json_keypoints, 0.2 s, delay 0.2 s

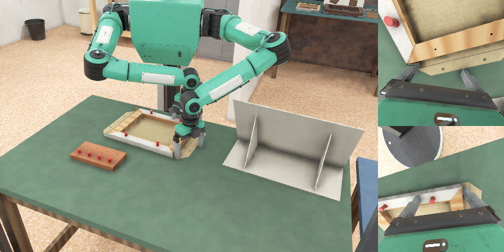R 385 142 30, -2 -7 -100, 35 94 -7, 109. L 569 180 14, 2 -1 -100, -73 68 -2, 110. Base. Camera 1605 290 784, -84 -9 -54, -13 99 3
{"right": {"points": [387.7, 150.3, 149.8, 362.4, 81.5, 34.9, 407.3, 202.5, 25.4]}, "left": {"points": [567.2, 180.5, 133.7, 521.6, 223.9, 12.7, 616.5, 135.2, 14.8]}, "base": [0.0, 0.0, 0.000]}

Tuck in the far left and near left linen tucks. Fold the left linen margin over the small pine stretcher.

{"right": {"points": [386.7, 147.6, 145.1, 362.0, 80.5, 29.0, 406.6, 201.8, 21.6]}, "left": {"points": [567.4, 182.9, 135.3, 524.8, 228.6, 14.0, 614.0, 134.1, 16.7]}}
